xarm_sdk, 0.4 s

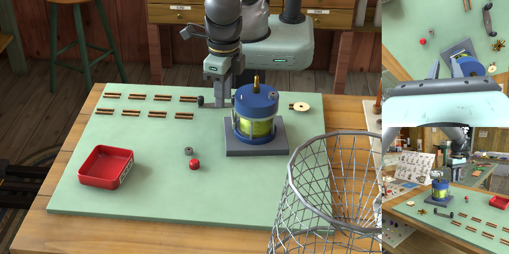R 636 -16 159, 0 0 -100, -96 29 0, 29. Base. Camera 1685 81 855, -79 -13 -59, -14 99 -3
arm.set_servo_cartesian([636.4, -15.7, 159.0, -179.9, 0.0, -106.6])
arm.set_gripper_position(226)
base.move(0.0, 0.0, 0.0)

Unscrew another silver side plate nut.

arm.set_servo_cartesian([610.1, 61.3, 205.6, -179.7, 0.0, -139.9])
